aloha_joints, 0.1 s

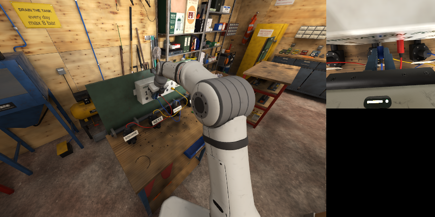R joints -36 26 77 11 55 -26, 576 417 1103, 22 35 -91, 85 -53 0, 13. Torso joints 437. Base. Head 18 38. Camera 6 177 1482, 75 24 -61, 31 -95 0
[-0.628, 0.450, 1.341, 0.188, 0.964, -0.461, 0.12, 0.437, 0.000, 0.000, 0.000, 0.311, 0.659]

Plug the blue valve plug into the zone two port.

[-0.632, 0.466, 1.319, 0.190, 0.965, -0.458, 0.00, 0.438, 0.000, 0.000, 0.001, 0.310, 0.659]
